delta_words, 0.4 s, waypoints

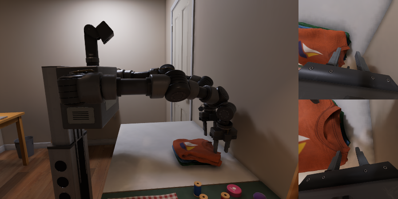R 345 402 757, -1 99 15, 100 -1 7, 44. L 336 364 881, 0 99 -15, 100 1 8, 45. Base. Camera 468, 0 18 98, 100 2 0

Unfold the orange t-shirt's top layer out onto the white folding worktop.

R left 4 away 1 tipleft 4 L left 3 down 24 near 4 tipnear 1 tipleft 4 B500500500
